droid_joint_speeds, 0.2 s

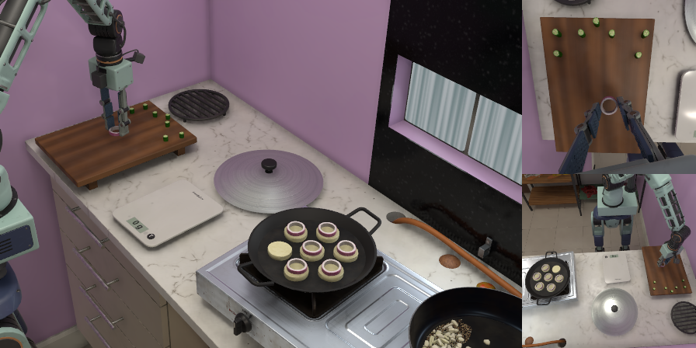R joints -23 42 14 95 -13 44 26, 470 291 105, 0 1 -100, 29 -96 -1, 38. Torso joints 445. Base. Camera -231 -1235 1101, 50 65 -57, 80 -60 2

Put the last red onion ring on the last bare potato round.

[0.04, -0.18, 0.02, 0.02, 0.06, 0.15, 0.00, 0.73, 0.000, 0.000, 0.000, 0.00]
